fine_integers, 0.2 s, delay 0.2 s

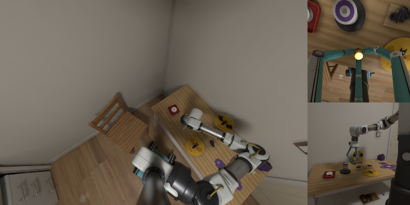R 432 -56 124, 0 1 -100, -61 -79 -1, 22, tips 0 -17 198, 15 9 199, -16 9 198. Base. Camera 28 26 1213, 37 24 -90, 54 -84 0
43164,-5630,12354,-29677,10066,-11,2225,0,-1749,19789,1501,863,19862,-1558,854,19831,0,0,0

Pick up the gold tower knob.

52310,-3781,13712,-30371,8043,101,781,0,-788,19494,23,31,19311,-70,46,19287,1,17,0
